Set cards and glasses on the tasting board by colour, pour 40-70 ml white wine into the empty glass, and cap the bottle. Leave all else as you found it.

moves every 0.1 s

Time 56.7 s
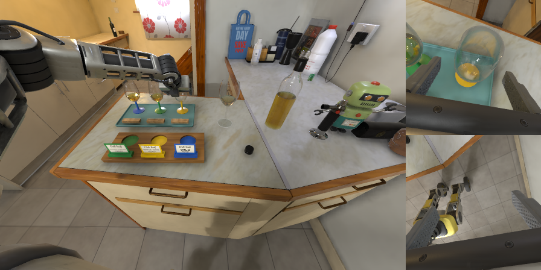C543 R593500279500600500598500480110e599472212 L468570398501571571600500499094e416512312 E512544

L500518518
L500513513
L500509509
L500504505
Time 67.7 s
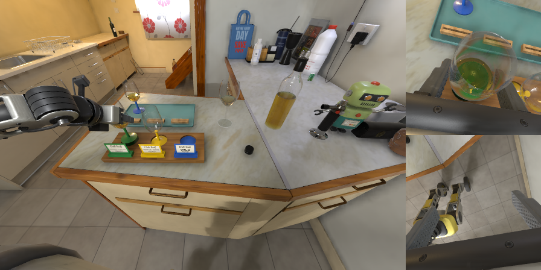C543 R593500279500600500598500480110e599472212 L423571347501571571600500499064e368529260 E512544

hold
L500500500
hold
hold
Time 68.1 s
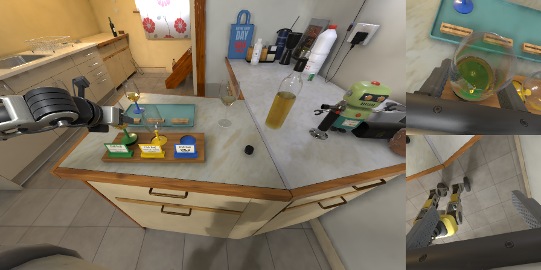C543 R593500279500600500598500480110e599472212 L423571347501571571600500499064e368529260 E512544

L500502500
L501504500
L501505500
L500505500
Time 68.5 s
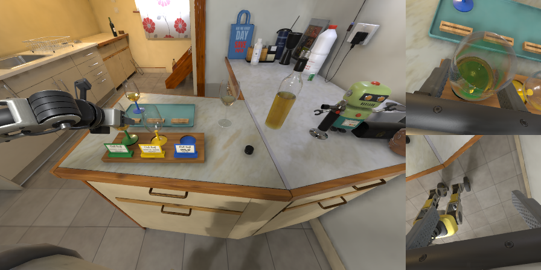C543 R593500279500600500598500480110e599472212 L423573347501571571600500499064e368529260 E512544

L500506500
L500506499
hold
hold
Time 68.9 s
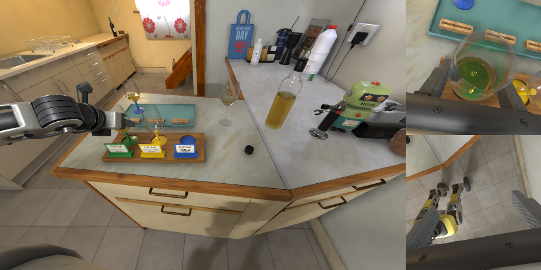C543 R593500279500600500598500480110e599472212 L423575347501571571600500499064e368529260 E512544

L500500500
hold
L500501500500500500529
hold
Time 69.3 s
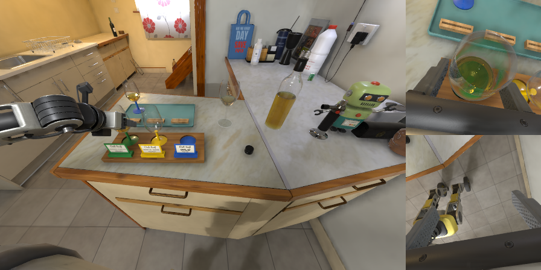C543 R593501279500600500598500480110e599472212 L423575347501571571600500499072e368529260 E512544

hold
hold
L500499500
L500493500
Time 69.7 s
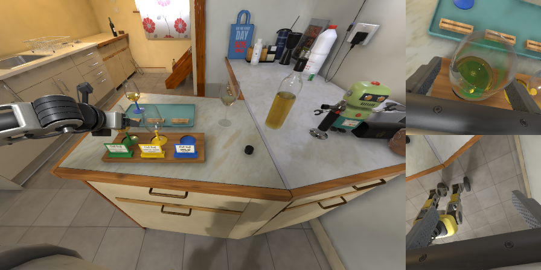C543 R593501279500600500598500480110e599472212 L423575347501571571600500499093e368529260 E512544

L500485499
L500475498
L500465497
L500457498
